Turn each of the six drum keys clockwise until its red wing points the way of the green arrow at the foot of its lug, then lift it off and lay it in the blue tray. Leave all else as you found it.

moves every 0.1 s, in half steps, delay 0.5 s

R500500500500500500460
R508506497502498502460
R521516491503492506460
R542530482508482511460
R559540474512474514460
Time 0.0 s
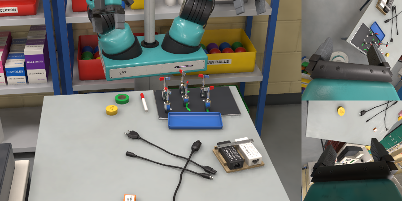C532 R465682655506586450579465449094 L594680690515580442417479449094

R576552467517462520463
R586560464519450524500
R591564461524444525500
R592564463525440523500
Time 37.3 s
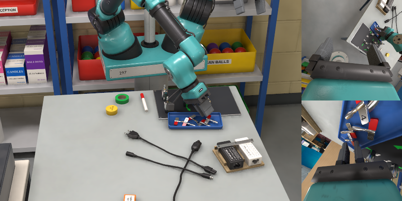C532 R551746620554581479453551572016 L594680690515580442417479448094

R467458563480450533500
R469468567481440539500
R473474566484436541500
R475476568487434540500
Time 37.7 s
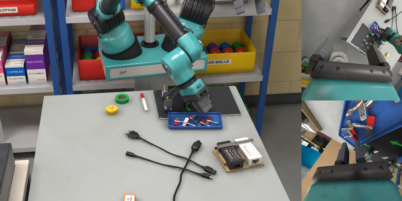C532 R548741623553583479447551568028 L594680690515580442417479449094

R477478566491432540500
R477478566495432537500
R474478572499430535500
R472478575503432534500
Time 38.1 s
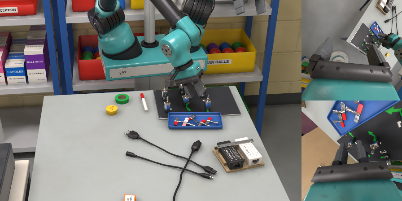C532 R541733637536592486413539531028 L594680690515580442417479448094

R474492572504440530500
R479510566505454522500
R486524542504472514500
R495528519503490506500
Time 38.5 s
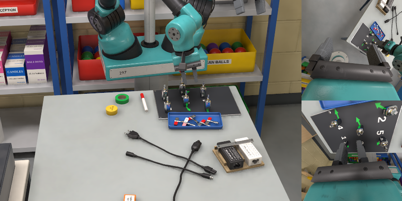C532 R535728652515599495403514481028 L594680690515580442417479448094

R499520504
hold
hold
R500500500500500500486
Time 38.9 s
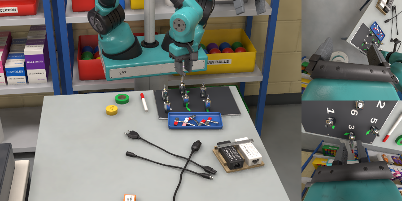C532 R531729665500600500414500448028 L594680690515580442417479448094

R500500500500502500472
hold
hold
hold
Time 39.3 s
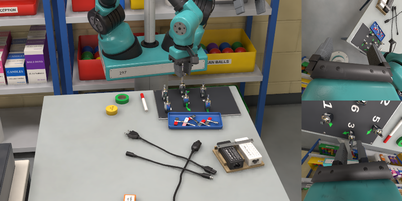C532 R530732666499600500415499448028 L594680690515580442417479448094

R500500500500504500500
R500500500500528500500
R500500500500558500500
R500500500500580500500
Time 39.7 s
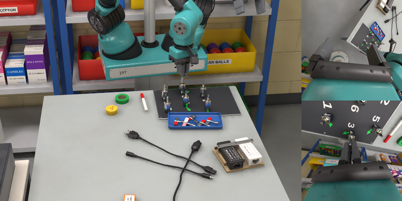C532 R530732666499600500414499449006 L594680690515580442417479448094

R500500500500592500500
R500500500500598500500
R500500500500600500500
R500500500500600500500
